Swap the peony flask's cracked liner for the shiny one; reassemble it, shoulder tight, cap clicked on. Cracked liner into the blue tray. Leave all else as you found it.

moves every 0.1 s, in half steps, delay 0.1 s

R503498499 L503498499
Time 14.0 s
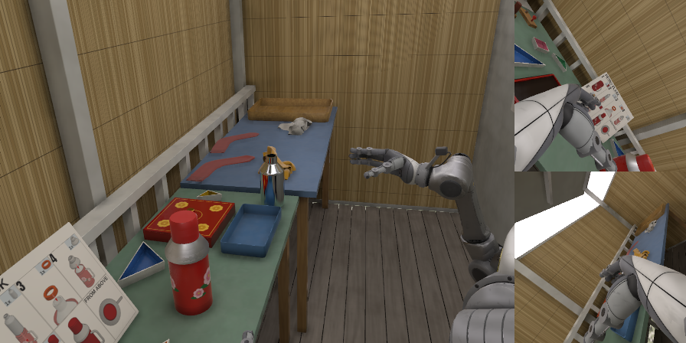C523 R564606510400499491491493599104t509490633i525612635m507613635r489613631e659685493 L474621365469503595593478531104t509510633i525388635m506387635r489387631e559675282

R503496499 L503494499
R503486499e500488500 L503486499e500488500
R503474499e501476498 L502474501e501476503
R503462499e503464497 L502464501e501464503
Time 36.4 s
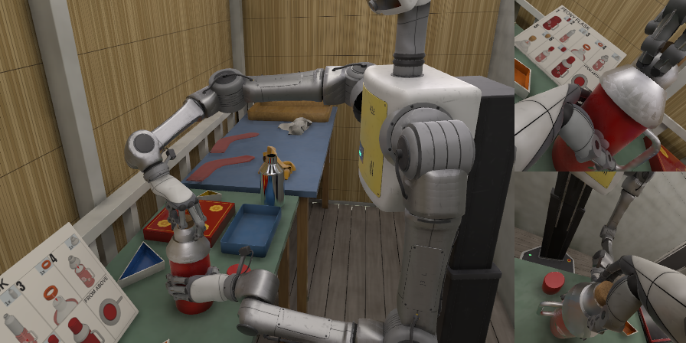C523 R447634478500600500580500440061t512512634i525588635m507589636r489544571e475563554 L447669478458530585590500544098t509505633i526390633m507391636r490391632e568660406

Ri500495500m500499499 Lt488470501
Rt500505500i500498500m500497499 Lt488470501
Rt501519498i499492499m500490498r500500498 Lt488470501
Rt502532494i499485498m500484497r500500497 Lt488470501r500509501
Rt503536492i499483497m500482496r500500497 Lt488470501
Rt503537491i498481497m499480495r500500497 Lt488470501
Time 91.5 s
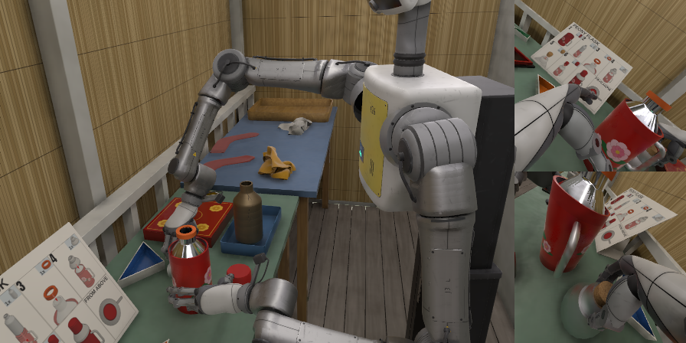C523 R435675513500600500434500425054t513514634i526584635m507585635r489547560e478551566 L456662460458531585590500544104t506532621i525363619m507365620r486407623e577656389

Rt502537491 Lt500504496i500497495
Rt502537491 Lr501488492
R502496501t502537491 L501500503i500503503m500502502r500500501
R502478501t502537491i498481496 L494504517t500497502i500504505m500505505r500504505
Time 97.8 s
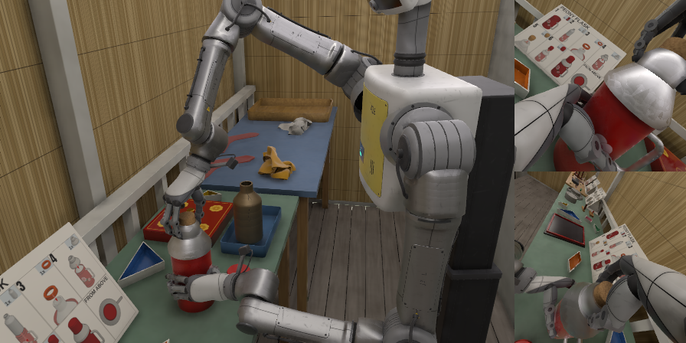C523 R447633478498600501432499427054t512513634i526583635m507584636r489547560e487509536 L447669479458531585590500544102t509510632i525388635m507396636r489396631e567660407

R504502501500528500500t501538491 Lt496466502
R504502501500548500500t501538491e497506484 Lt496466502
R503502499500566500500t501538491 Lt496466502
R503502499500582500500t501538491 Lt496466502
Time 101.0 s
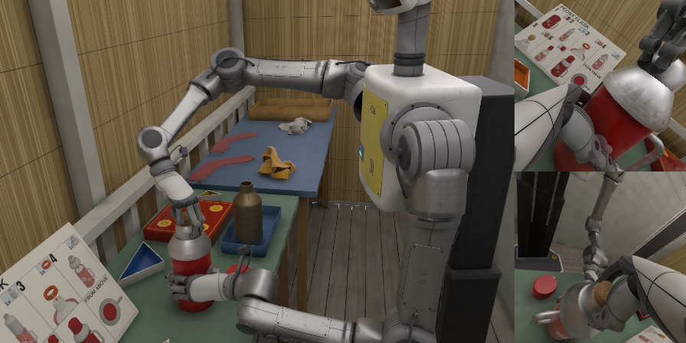C523 R447634479499600498564499423054t513514634i527583635m507585636r489547560e476549559 L446669479459531586590500544102t509511632i525388635m507396636r489396631e567660407

R502498501t501537491 Lt493467501
Rt501537491 Lt493467501
Rt502538491 Lt493467501
Rt502538491 Lt493467501
Rt502538491 Lt493468501
Rt502537491 Lt493468501
Rt502537491 Lt493468501r501508501
Rt502537491 Lt493468501
R502498501500500500500t501529495i497486498m500486497 Lt493468501
R502500501t500510499i499495499m500495499 Lt493468501r500507501
R502502501t500499500i501500500m499500500 Lt493468501
Ri501500500m500501500 Lt493468501
Ri500501500 Lt493468501r500506500
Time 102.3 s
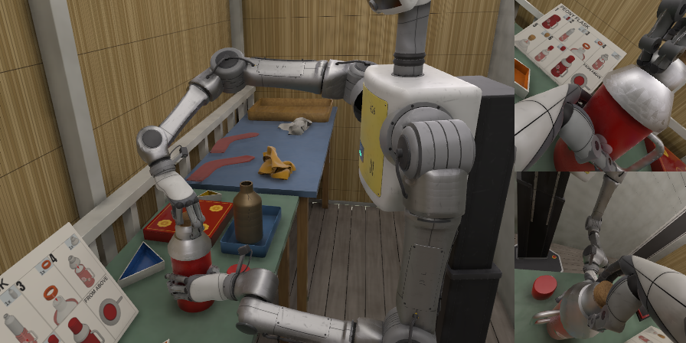C523 R447634479499600498564499423058t512511634i527585635m507587636r489547560e476549559 L446669479458531585590499544102t509511632i525388635m507396636r490396632e567660407

R502502501500486500500t500499500m500501500 Lt493468501
R502500501499464502500t500498500i499503500m500502500 Lt493468501i498521504
R500500500501434503500t499495500i499506500m500506500r500499503 Lt493468501r500507501
R500500500502408501500t499496500i499507500r500497506 Lt493468501
R501498498503396499500t500499500i499504500r500497507 Lt493468501
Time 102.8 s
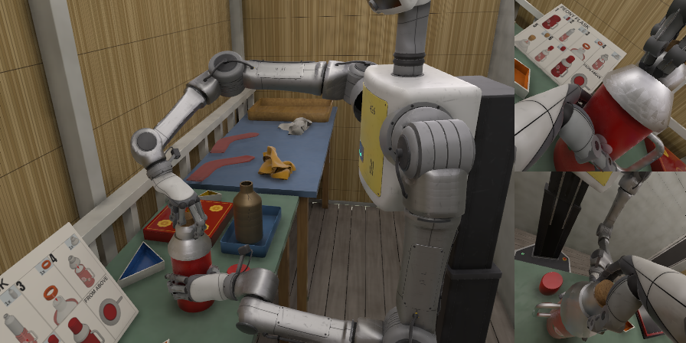C523 R447634479499600497586499450067t512508634i526591635m507591636r489546562e474553547 L446669479458531585590500544102t509511632i525388635m507396636r490396632e567660407

R503498497502392501500t500501500i500501500r500498507 Lt493468501
R503498499502392501500 Lt493468501r500506500
R503496499502392501500t500501500r500500503e506492399 Lt493468501
R503496499504392501500t500501500m499500499 Lt493468501
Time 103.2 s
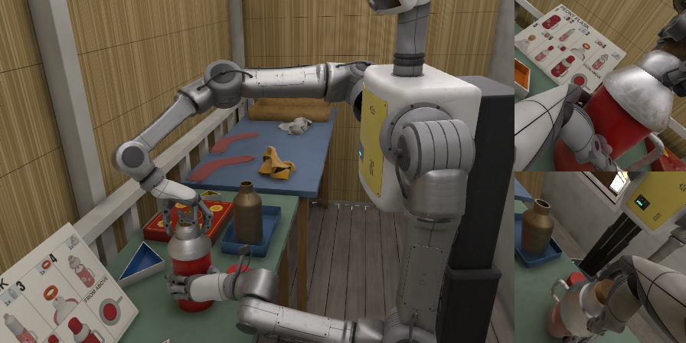C523 R447634479502600497597499525069t512508634i526593635m507593636r489543570e474553527 L446669479458531585590500544102t509511632i525388635m507397636r490396632e567660407

R503496499503392503500 Lt493468501r500507501
R502498501504392501500 Lt493468501
R502498501502392501500 Lt493468501
R502496501502392501500e515442473 Lt493468501r500506500
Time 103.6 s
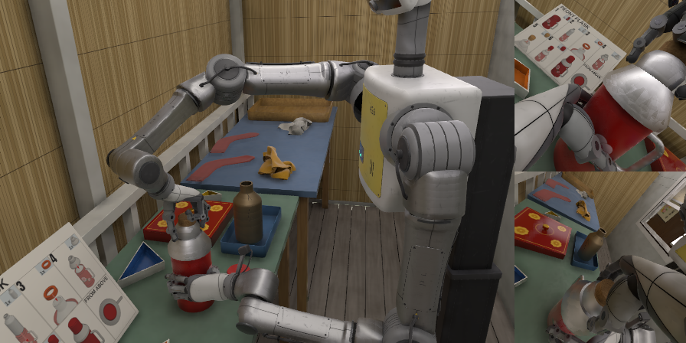C523 R447634479503600499559499581068t512509634i526593635m506593635r489543571e476548518 L446669479458531585590500544102t509511632i525388635m507397636r490396632e567660407

R502496501501394503500 Lt492468501
R502496501501394503500 Lt492468501
R502496501500392500500 Lt492469501i499522504r500507501
R504496501500394500500 Lt492469501
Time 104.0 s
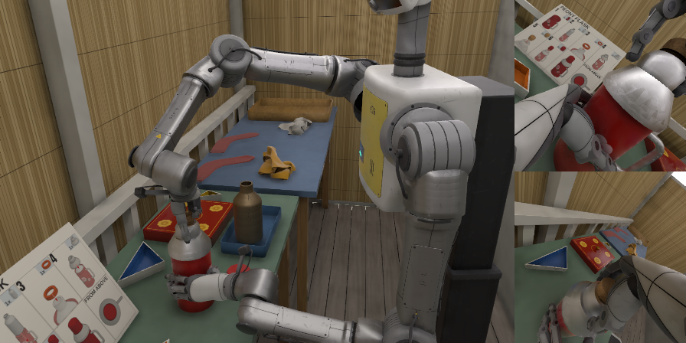C523 R447634479502600501485499599068t512509634i526593635m506593635r489543571e479535515 L446669479458531585590500544102t509511632i525388635m507396636r490396632e567660407

R504496501499394502500e512444527 Lt492469501
R504498501499394502500 Lt492469501
R504496501500394500500 Lt492469501r500506500
R506498502500394500500 Lt492469501
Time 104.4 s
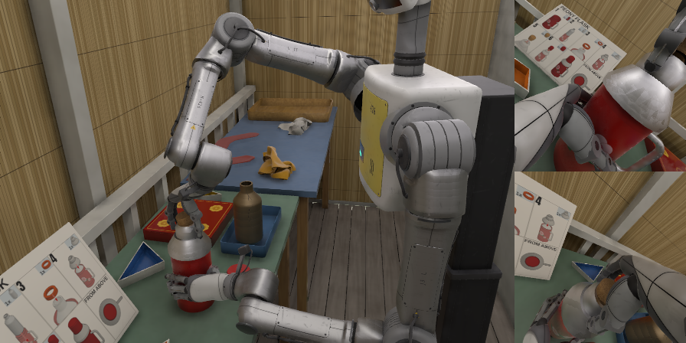C523 R447634478500600503414499551068t512509634i526593635m506593635r489543571e482521524 L446669479458531585590500544102t509511632i525388635m507397636r490396632e567660407

R506498502498394499500e507470568 Lt492469501
R504498501498394499500 Lt492469501r500507501
R504496501498394499500 Lt492469501
R503498503498396499500e509484554 Lt492469501
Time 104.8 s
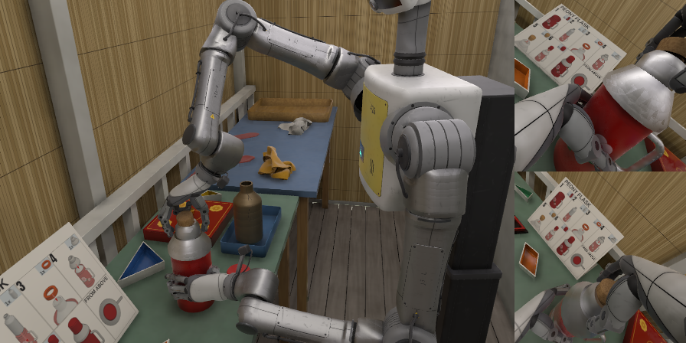C523 R447634478499600503401499485068t512509634i526593635m506593635r489543571e483516534 L446669479458531585590500544102t509511632i525388635m507397636r490396632e567660407

R503498505496402499500 Lt492469501r500506500
R503496503496438499500 Lt492469501
R501496503498478499500 Lt492469501
Lt492469501r500507501
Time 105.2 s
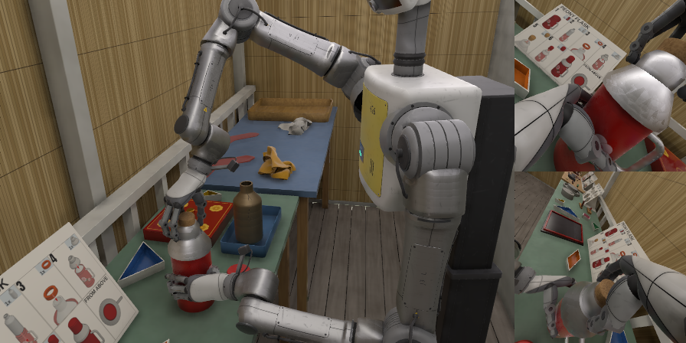C523 R447634479498600501431499428068t512509634i526593635m506593635r489543571e485512540 L446669479458531585590500544102t509511632i525388635m507397636r490396632e567660407

Lt492469501
Lt492469501
Lt492469501
Rt501504500i500496500m500497500 Lt492469501r500506500
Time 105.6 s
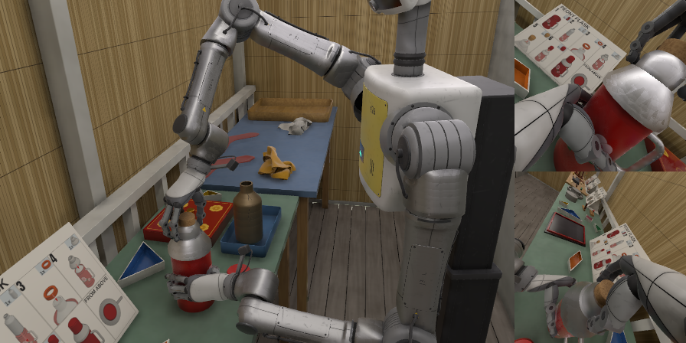C523 R447634479498600501432499427068t512509634i526593635m506593635r489543571e485512540 L446669479458531585590500544102t509511632i525388635m507397636r490396632e567660407

Rt501505500i500495500m500495500 Lt492469501
Rt501505500i500495500 Lt492469501
Rt501504500i500495500m500495500 Lt492469501r500507501
Rt500499500i500495500m500495500 Lt492469501
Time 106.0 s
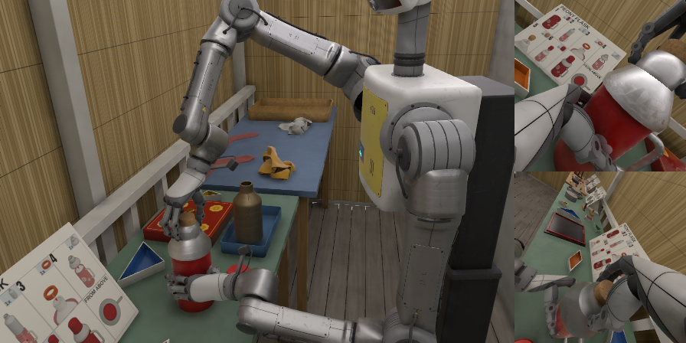C523 R447634479498600501432499427059t512513634i526588635m506588635r489543571e485512540 L446669479458531585590499544102t509511632i525388635m507397636r490396632e567660407

Rt500499500i499500500m500499500 Lt492469501
Rt501514499i499495499m500496499r500500499 Lt492469501
Rt502529496i499488499m500490498r500500497 Lt492469501r500506500
Rt503538491i499482497m500484496 Lt491469501
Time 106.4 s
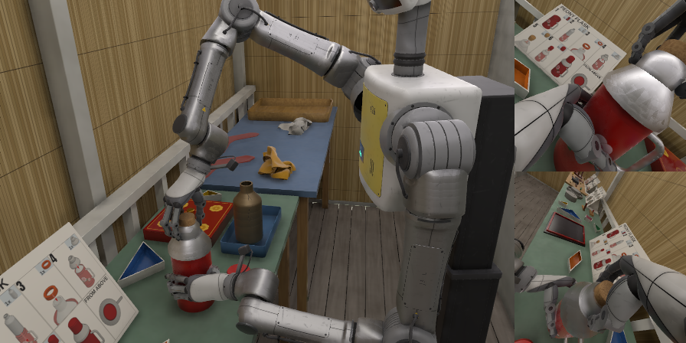C523 R447634479498600501432499427056t513514634i526586635m506586635r489543570e485512540 L446669479458531585590500544102t509511632i525388635m507397636r490396632e567660407

Rt503536491r500500497 Lt491469501
R503498499499510502500t503537491i498480497m500482496r500500497e496508499 Lt491470501r500507501
R503498499499528502500t503536491r500500497 Lt491470501
R503498499500550500500t503537491r500501497 Lt491470501
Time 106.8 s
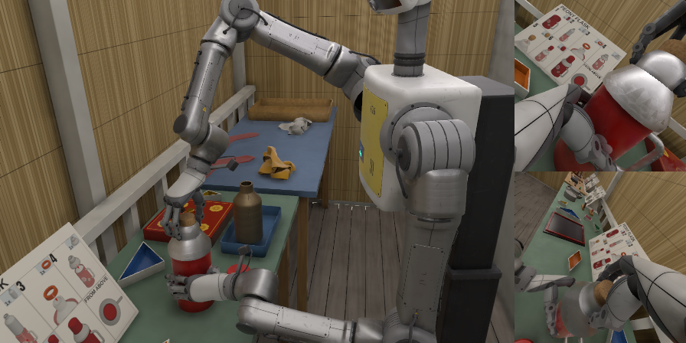C523 R447634479497600501428499431054t513515634i527585635m507586635r489543566e485513542 L446669479458531585590499544102t509511632i525388635m507397636r490396632e567660407

R501500498500568500500t503537490r500501497 Lt491470501
R501500498500582500500t503537490r500501497e486524472 Lt491470501r500506500
R501500498500596500500t503538490i497482496r500501497 Lt491470501
R501500498499602502500t503538490 Lt491470501
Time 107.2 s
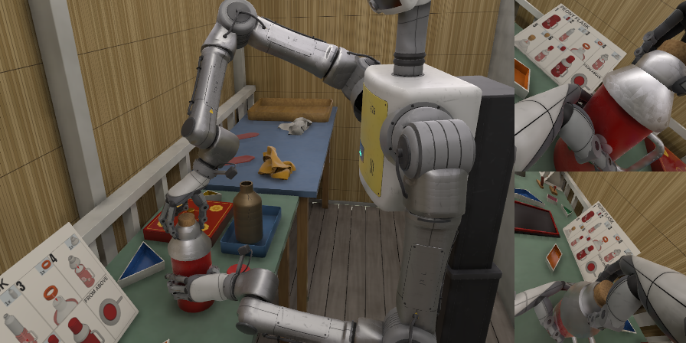C523 R447634479499600502403500475054t513515634i527585636m507585635r489545562e482518537 L446669479459531585590499544102t509511632i525388635m507397636r490396632e567659406

R501500498501604503500t503538490r500501499e492528423 Lt491470501r500507501
R501500498502606501500t503538491r500502499 Lt491470501
R501500498502606501500t503538491 Lt491470501
R500500500502606501500t503538490 Lt491470501r500506500
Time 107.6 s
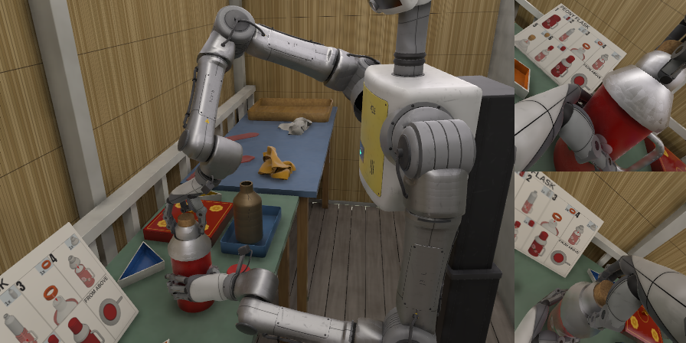C523 R447634479500600502408499540054t513515634i527585635m506585635r489546560e481522526 L446669479459531586590499544102t509511632i525388635m507397636r490396632e567660406

R500500500500606500500t503538490 Lt491470501
R502500501500606500500t503538490 Lt491470501
R502500501500604500500t503538490m500483495e489560469 Lt491470501r500507501
R499500502502604501500t503537491 Lt491470501
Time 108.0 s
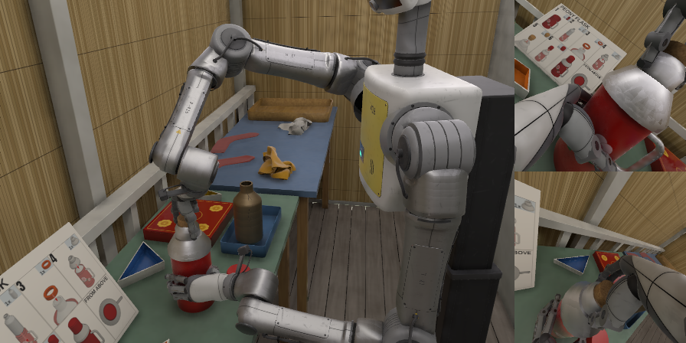C523 R447634479501600501462499592054t513515634i527585635m506585635r489547560e479532518 L446669479459531586590499544102t509511632i525388635m507397636r490396632e567660406

R499500502500604500500t503537491i497481497 Lt491470501
R501500503500606500500t503537491m500482495 Lt491470501
R501500503500606500500t503537491 Lt491470501r500506500
R501500503500606500500t503537491 Lt491470501
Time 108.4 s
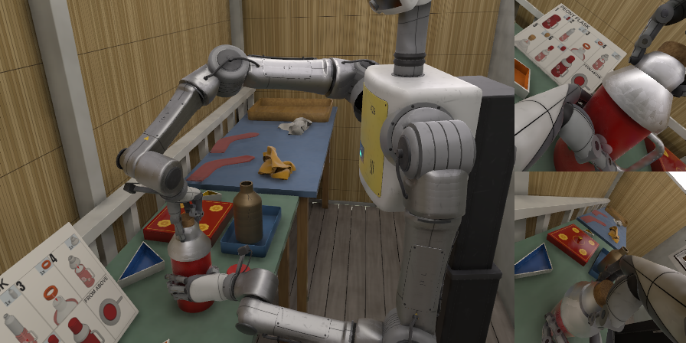C523 R447634479502600500545499589054t513516634i526586636m507586635r489547560e476547517 L446669479459531586590499544102t509511632i525388635m507397636r490396632e567660407

R503500503500604500500t503536491 Lt491470501i499523504
R503500503500604500500t503536491i497480496 Lt491470501r500507501
R503500503497606501500t503536491e491524564 Lt491470501
R503500503497606501500t503536491 Lt491470501e497500503
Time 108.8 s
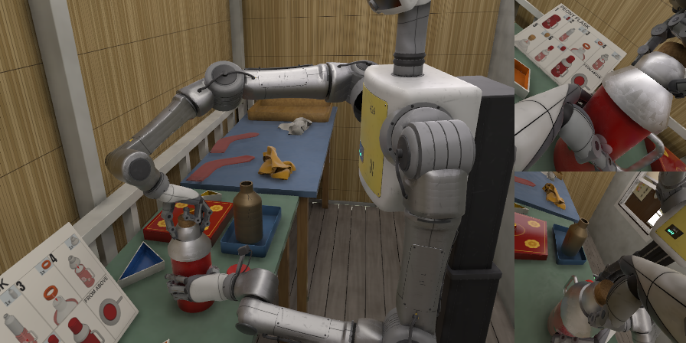C523 R447635479501600499594499535054t513516634i527586635m507586635r489547560e474555528 L446669479459531586590499544102t509511632i525388635m507397636r490396632e567660406

R503500503498606499500t503536491 Lt492470501
R501500503498600499500t503537491 Lt492470501r500506500
R502498501498590499500t503537491 Lt492470501
R502500501498578499500t503537491 Lt492470501
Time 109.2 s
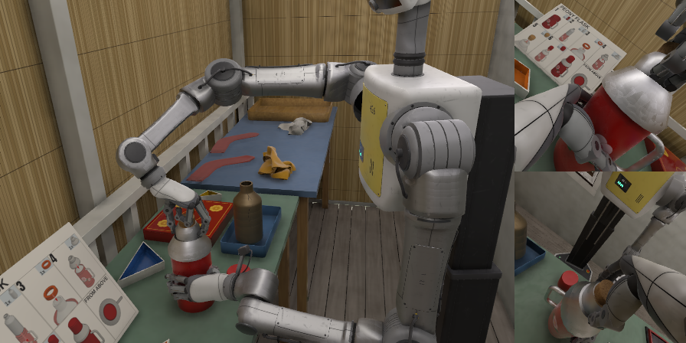C523 R447635479500600499593500463054t513515634i527585635m507586635r489547560e474554547 L446669479459531586590499544102t509511632i525388635m507397636r490396632e567660406

R502500501496566499500t503537491 Lt492470501r500507501
R502498501497554501500t503537490 Lt492470501
R504498501497544501500t503537490 Lt492470501
R504498501498532499500t503537491 Lt492470501r500506500
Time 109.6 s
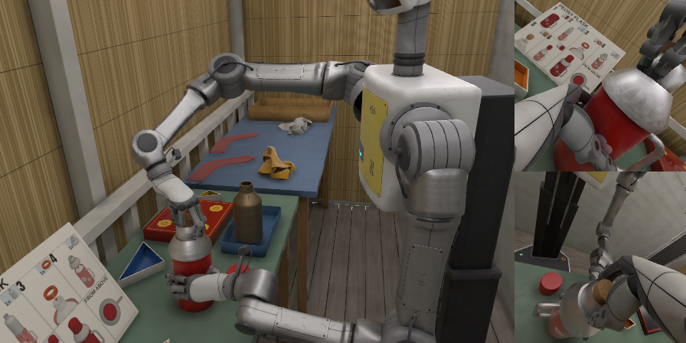C523 R447635479499600499570500428053t513515634i527585635m508585635r489547560e476552558 L447669479460531586591500542102t509511632i526388635m507397636r490396632e566659405

R502500501498518499500t504537491 Lt492470501
R502500501t504537491 Lt492469501
Rt504537491m499484496 Lt492470501
Rt504537491 Lt492470501r500507501
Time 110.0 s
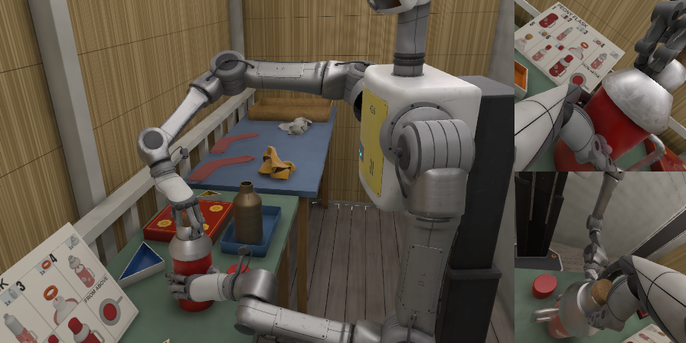C523 R447635479499600498564499423053t513515634i528585635m508584635r489547560e476551559 L447669479460531586591500542102t509511632i526389635m508397636r490396632e566659404

R504500501500512500500t504537491 Lt492470501
R504500501500524500500t504537491 Lt492470501
R503500503498532499500t504537491 Lt493469501r500506500
R503500503498534499500t504537491 Lt493469502i497522504
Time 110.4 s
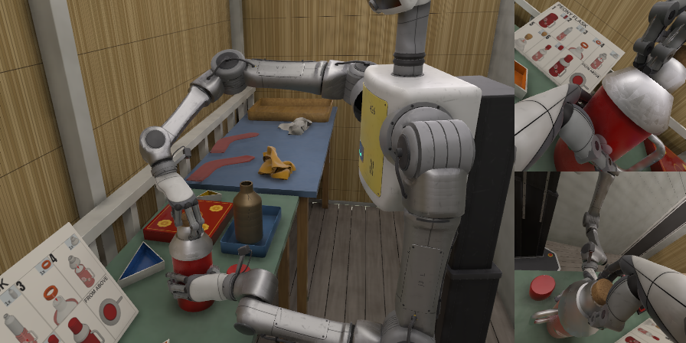C523 R447635479498600498555499417052t513515634i528585635m508582635r489547560e477551562 L447669479460531586591500542102t509511632i527389635m508397636r491396632e566659404

R504500501500528500500t504537491m499487496 Lt493469502
R504502499500518500500t505537490 Lt493469502i497520504r499507500
Rt505537490i496480496 Lt493468502i497518503
R506502502t505537490 Lt493468502i498517503
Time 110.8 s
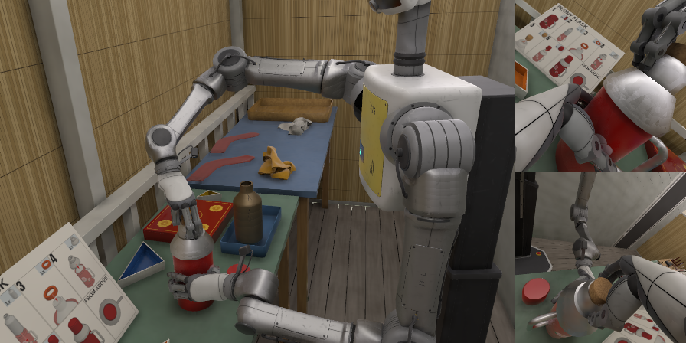C523 R447634479498600499545500411050t513516634i527585635m507580634r489547560e478549564 L447669479460531586591501542101t509512632i526393636m508398637r490398631e566659404

Rt504536491 Lt494468502
R502498501500500500500t504536491 Lt494468502m499511499
Rt504536491 Lt494468502
Rt504536490 Lt494468502
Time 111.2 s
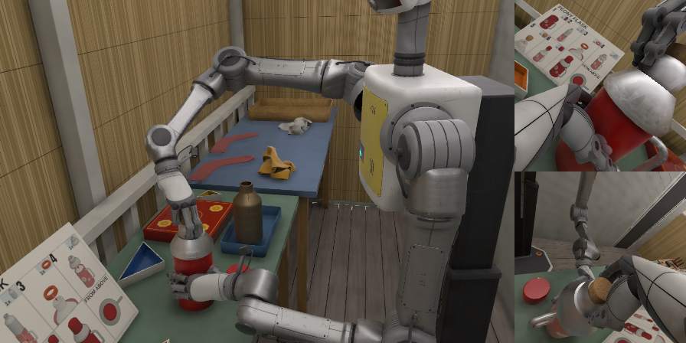C523 R447634479498600499546500411050t513516634i526585635m507580634r489547560e478549564 L447669479459531586590500543101t509512632i526392636m508398637r490398631e567660405

Rt504536490 Lt494468502
Rt504536490 Lt494468502i497517503
R502498501500500500500t504536490 Lt494468502
Rt504536491 Lt494468502
Rt504536490 Lt495468502
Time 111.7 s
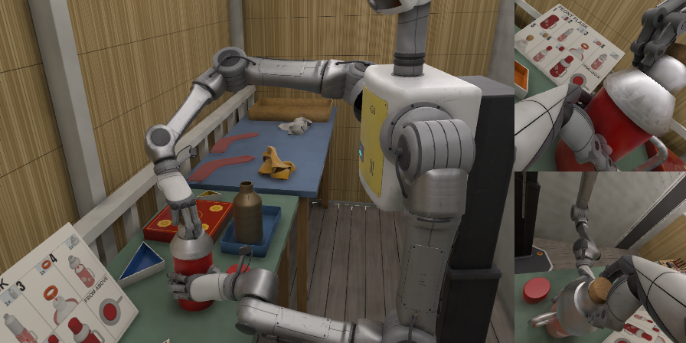C523 R446634479498600499547500412050t513517634i526585635m507580634r489547560e478550564 L447669479459531586590500543101t509512632i525392636m508398637r490398631e567660405

Rt504536490 Lt495468502r500505501
Rt503529494i498483498m500492498 Lt495468502
R506500500500504500500t501511499i499494500m500497500 Lt495468502r500507501
R508502501498506499500t500499500i499500500m500501500 Lt495468502
R508502503498508499500i500501500 Lt495468502r500506500
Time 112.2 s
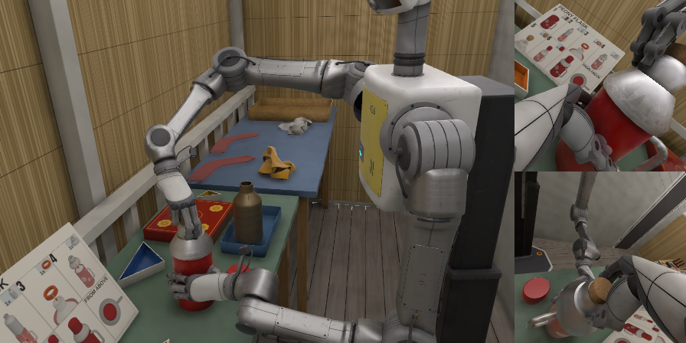C523 R447634479498600498546499411053t513515634i526586636m507581635r489547560e478550564 L447669479459531586590500543101t509512632i525392636m508398637r490398632e567660406

Lt495468502i498516503
R506500502500490500500t500501500i500501500m500501500 Lt495468502
R504500501500468500500t500500499i500503500m500502500 Lt495468502
R502500501502440501500t499496500i500506500m500507500r500499503 Lt495468502
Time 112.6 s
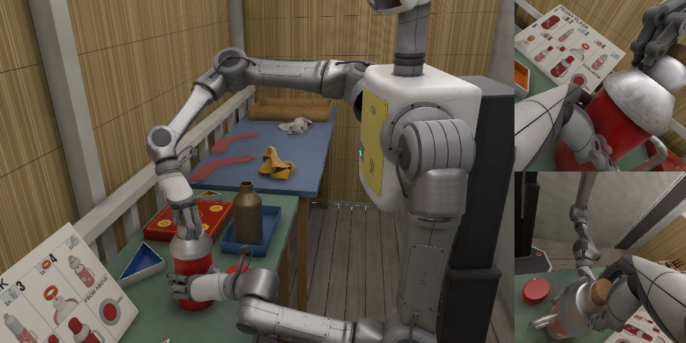C523 R447635479498600498549499413057t512512634i526587636m507583635r489547560e478550565 L447669479459532585590500544101t509512632i525392636m507398637r490398631e567660406

R502500501502416501500t499494500i500508500m500510500r500499505 Lt495468502
R501498498503404499500t499496500i500505500m500509500r500499506 Lt495469502
R501498498503400499500t500499500i500501500m500503501r500499506 Lt495469502
R501498498502400501500t500502500i500498500r500498505 Lt495469502
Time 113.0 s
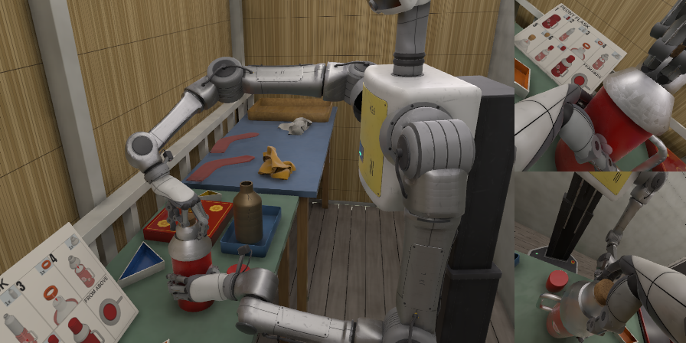C523 R447635479500600497590499457071t511507634i526595636m507594635r489546566e474555551 L446669479459532585590499544101t509512632i524391636m507398637r489398631e567660407

R503498499502400501500r500498504 Lt495469502
R503496499502400501500 Lt495469502
R503496499502400501500e507486410 Lt495469502
R502498501504400501500 Lt495469502
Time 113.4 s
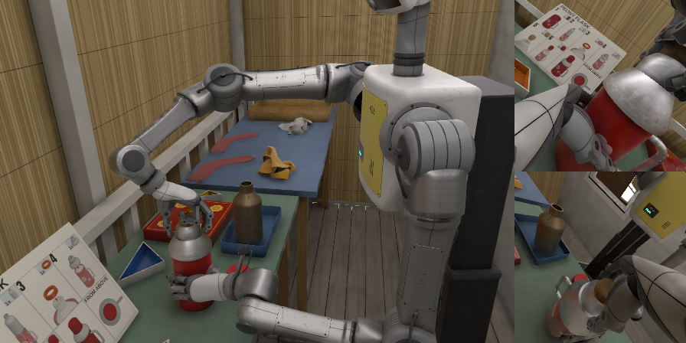C523 R447635479502600497593499536068t512509634i526593636m507593636r489543571e474555527 L446669479459531585590499544101t509512632i524391636m507398637r489398631e567660407

R502498501503400503500 Lt495469502
R503498499501400503500 Lt495469502
R502496501502400501500 Lt495469502
R502496501502400501500 Lt495469502
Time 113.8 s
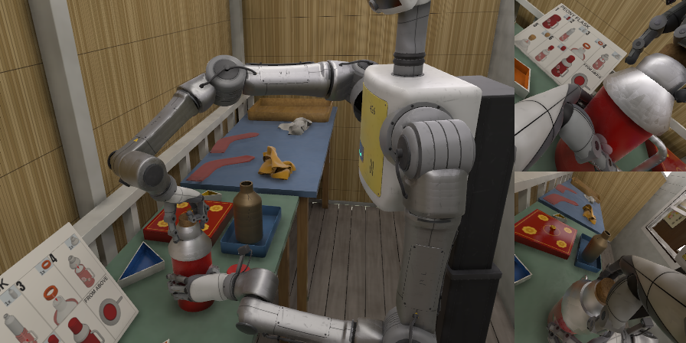C523 R447635479503600499554500584068t512509634i526593636m507593636r489543571e476549519 L446669479459531585590499544101t509512632i524391636m507398637r489398631e567660407

R502496501501400503500e513442479 Lt495469502
R502496501501400503500 Lt495469502i500516503m499511500
R502496501502404501500 Lt494469502
R502496501500436500500 Lt494469502
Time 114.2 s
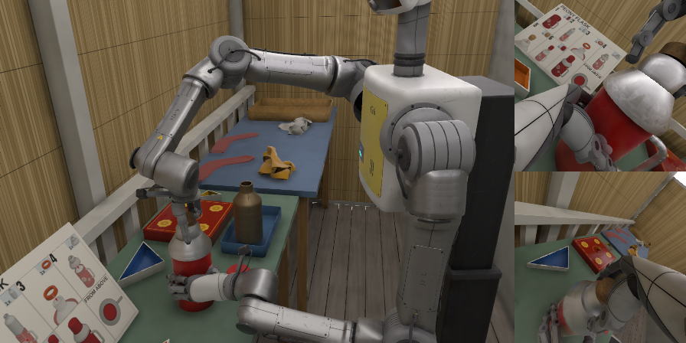C523 R447635479502600501484499599068t512509634i526593636m507593636r489543571e478537516 L446669479459531585590499544101t509512632i524391636m507398637r489398631e567660407

Lt494469502
Rr500500501 Lt494469502
Lt494469502
R504498501500500500500t500502500i500499500m500499500 Lt494468502
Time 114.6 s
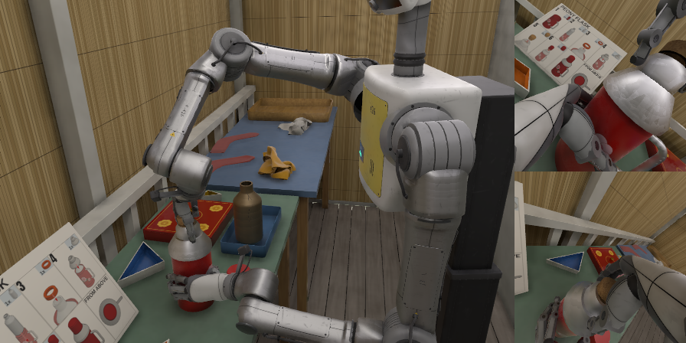C523 R447635478502600502465499594068t512509634i526593636m507593636r489543571e479533517 L446669479459531585590499544101t509512632i525391636m507398637r489398631e567660407

Rt501505500i500496500m500495500 Lt494468502i499516503r500506501
Rt501505500i500496500 Lt494469502
Rt501505501i500495500m500500499 Lt494469502r500507501
Rt501504501i500495500 Lt494469502
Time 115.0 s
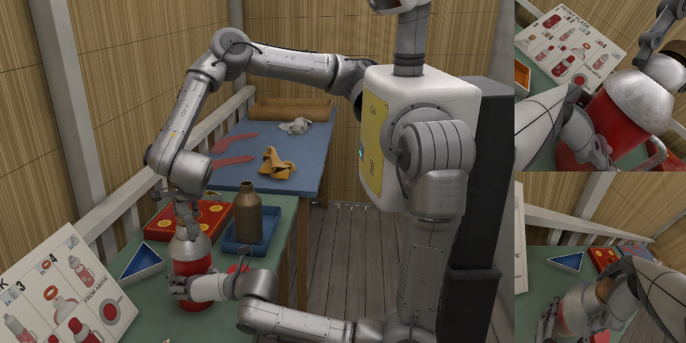C523 R447635479502600502465499594060t513514634i526589636m507591636r489543572e479533517 L446669479458531585590499544101t509512632i524391636m507398637r489398632e567660407

Rt501504500i499500500m500501500 Lt494468502
Rt500503499i499498500m500498500 Lt494468502
Rt501516497i499491499m500491499r500500497 Lt494468502
Rt502529494i499483498m500484497 Lt494468502
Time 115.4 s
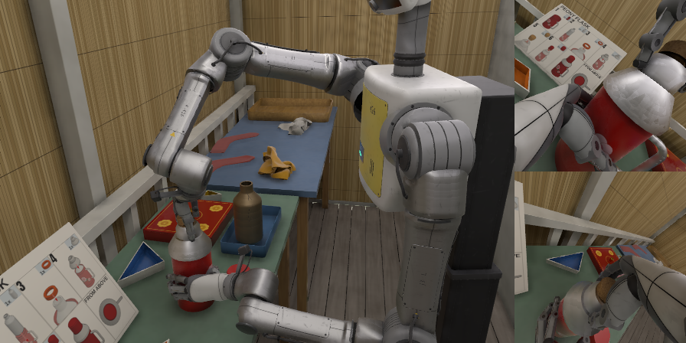C523 R447635478502600502465499594058t513516634i526589636m507591635r489543572e479533517 L446669479459531585590499544101t509512632i524391636m506398637r489398632e567660407

Rt503534491i498480497m500482496r500500497 Lt494468502
R502498501500502500500t503535491i498479497m500481496r500500497 Lt494468502
R501498503500518500500t503535491r500500497 Lt493468502
R501498503499538502500t503535491r500500497 Lt493468502
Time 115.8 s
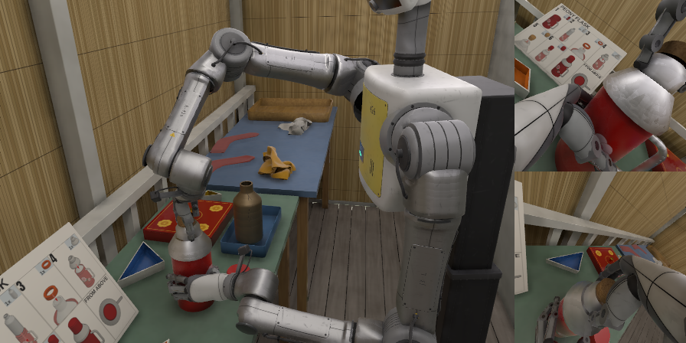C523 R447635478502600502466499594054t513518634i527587636m507589635r489544567e479533517 L446669479459531585590499544101t509512632i524391636m506398637r489398632e567660407

R501498503499558502500t503536490r500501497 Lt493468502
R501498503500576500500t503536490r500501497 Lt493468502i500515503m500511499
R499500502500594500500t503537490r500501497 Lt493468502
R503502503500606500500t503536490i496484497r500501497 Lt493468502
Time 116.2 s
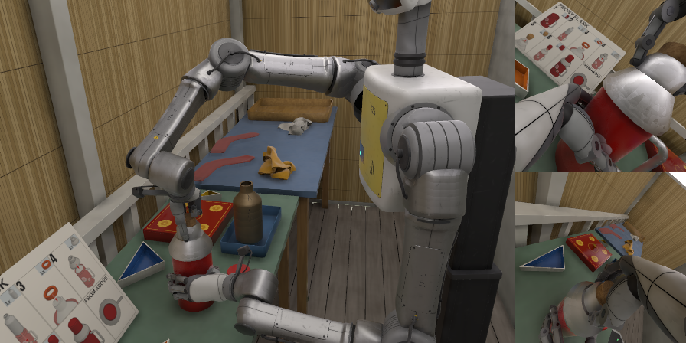C523 R446634479502600501518499598053t513517634i529584636m509589635r489545563e477542516 L447669479460531586591499542101t509512632i525391636m507398637r489398632e566659404

R505502504500612500500t504537489 Lt493468502
R506506502499614497500t504537489i495488497r500500498 Lt493468502
R504508501499614497500t504537490 Lt493468502
R506510502499614497500t504537490r500500498e490546556 Lt493468502
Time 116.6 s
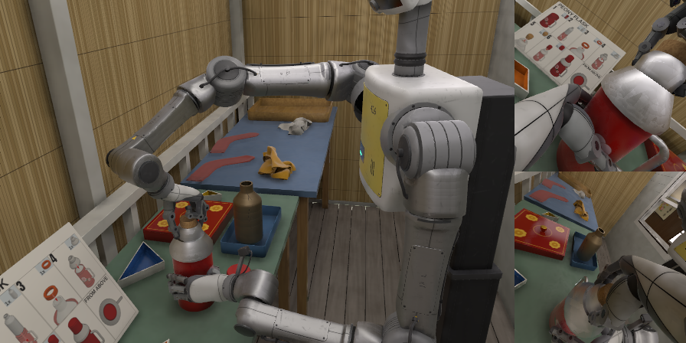C523 R447634479501600499576499565051t513517634i528581635m509589635r489547562e475550520 L447669478461531587591499541101t509512632i525391636m507398637r489398632e566659403

R504512501500616500500t504537489i495489498e491534571 Lt493468502
R504512499500616500500t503536490i497488498e494522587 Lt493468502
R503514499501616498500t503537490r500499498 Lt493469502
R501516498499614497500t503535490r500499498 Lt493469502i501517504r501506500
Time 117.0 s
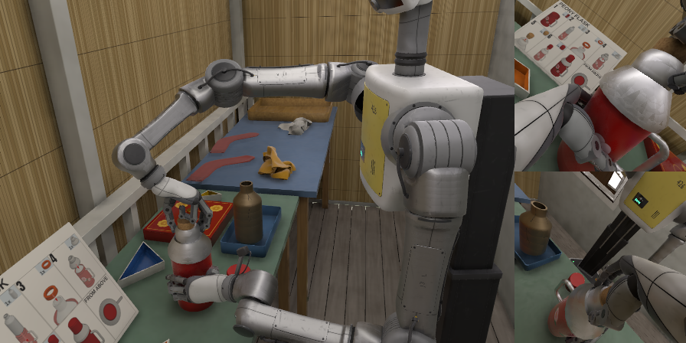C523 R448633479500600498599500484049t513517634i527577634m509587635r489548562e474554540 L447668477461531587591497541102t509511632i523390635m507398637r489398632e565659402

R499516497499604497500t503536490 Lt493469502
R499518497499594497500t503535490r500499498 Lt501463502i501521504m500511498r500504500
R499518497501580498500t503535490r500499498 Lt501463502
R497520497501566498500t504538488i498493498m497480495r500499498 Lt501464502r500505500
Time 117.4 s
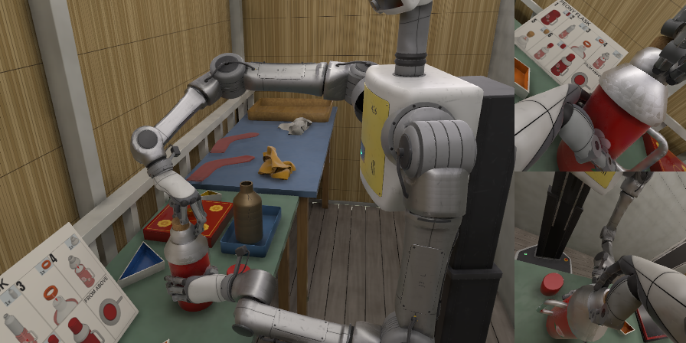C523 R448633479499600497570499429038t514523633i525570633m510584635r488549564e476552559 L446668478462531587591496542101t509508633i522388635m507395636r488395631e565659403

R494520498501554498500t504537488 Lt500465501m500513499
R494520498503544499500t503532489i499493499m496479495 Lt500465502
R494522500503528499500t503530489 Lt500466501
R492522497t502527490 Lt500466501
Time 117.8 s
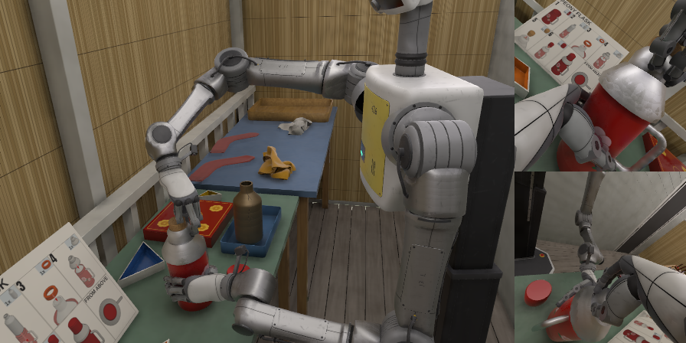C523 R449632479498600497549498413023t516533632i524563632m511582635r489548564e478551565 L446668478461531587591495542101t509507633i522386634m506393635r488394631e565659404

Rt502526490r500499498 Lt500466501
Rt502525491 Lt500466501
R492520497t501520493m497485496 Lt500466501
R494514500t500508498m498494499r500500499 Lt500466501
R496504501t500500499m500501500r500501500 Lt500466501
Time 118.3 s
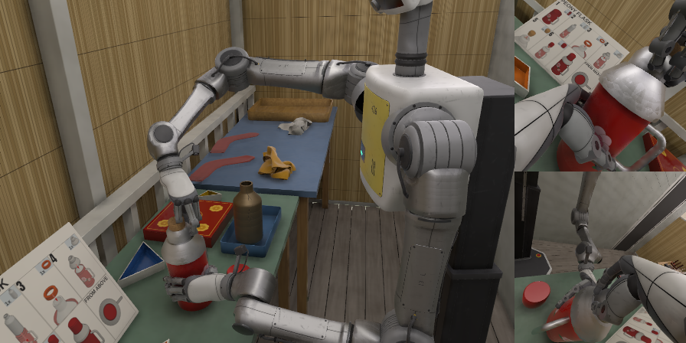C523 R448632479499600497547498412020t516535632i524561632m511581635r489548563e478550566 L446668478461531587590495542101t509506633i522385634m506393635r488394631e565660405

R496500499t500499500i500501500r500501500 Lt500466501
R497496497i500502500m499501500 Lt500466501
R497494497t500499500i500502500m499501500 Lt500466501i501524505
R496494494t500498500i500504501m499502500r500499500 Lt500466501
